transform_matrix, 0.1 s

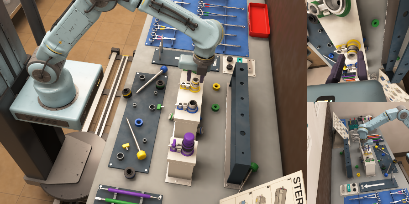R 623 23 168, 0 0 -100, 100 2 0, 32. Base. Camera 605 -710 917, -12 62 -77, 98 20 0
matrix: -0.018 1.000 -0.002 0.623 1.000 0.018 -0.002 0.023 -0.001 -0.002 -1.000 0.168; gripper: 0.032
base: 0.000 0.000 0.000

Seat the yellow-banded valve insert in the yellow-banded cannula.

matrix: -0.018 1.000 -0.003 0.624 1.000 0.018 -0.001 0.022 -0.001 -0.003 -1.000 0.177
